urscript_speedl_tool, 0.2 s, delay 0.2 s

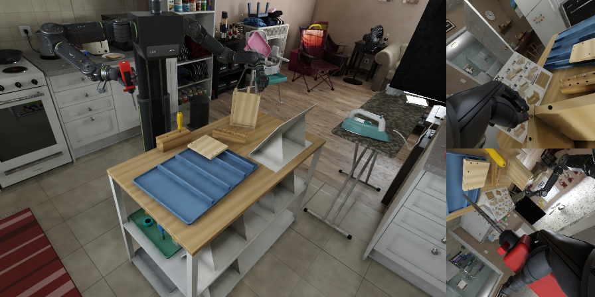R -348 410 1036, 69 1 -73, 73 0 69, 30, tips 12 -1 106, 22 45 100, 4 38 100, -12 39 99, -24 48 90. L 271 586 1492, 5 99 -13, -29 14 95, 0, tips 12 -34 104, 21 -46 105, 5 -41 104, -8 -35 50, -18 -34 46. Base. Camera 1646, 4 57 82, 100 -7 0

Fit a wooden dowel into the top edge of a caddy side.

speedl(in_tool([0.000, 0.000, 0.000, 0.00, 0.00, 0.00]), a=5) # right
rq_move(207) # right
set_thumb([0.000, 0.000, 0.000]) # right
set_index([0.000, 0.000, 0.000]) # right
set_middle([0.000, 0.000, 0.000]) # right
set_ring([0.000, 0.000, 0.000]) # right
set_little([0.000, 0.000, 0.000]) # right
speedl(in_tool([-0.003, -0.001, -0.009, 0.05, 0.12, -0.02]), a=5) # left
rq_move(253) # left
set_thumb([0.000, 0.000, 0.000]) # left
set_index([0.000, 0.000, 0.000]) # left
set_middle([0.000, 0.000, 0.000]) # left
set_ring([0.000, 0.000, 0.000]) # left
set_little([0.000, 0.000, 0.000]) # left
set_base([0.000, 0.000, 0.00])
